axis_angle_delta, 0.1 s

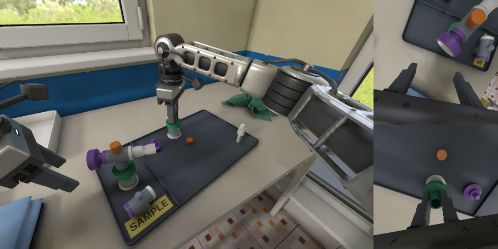R 545 -88 839, 1 1 -100, -86 51 0, 20. L 366 163 867, 19 -29 -94, -84 -54 0, 70. Base. Head -15 36. Camera 124 -22 1117, 78 -21 -59, -26 -97 0

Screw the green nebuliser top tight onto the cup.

right position: 0.0 0.0 0.0; rotation: 0.97 -0.26 0.00 0.5; gripper: 3.6
left position: -3.2 -3.1 3.6; gripper: 4.8
base: 0.0 0.0 0.0
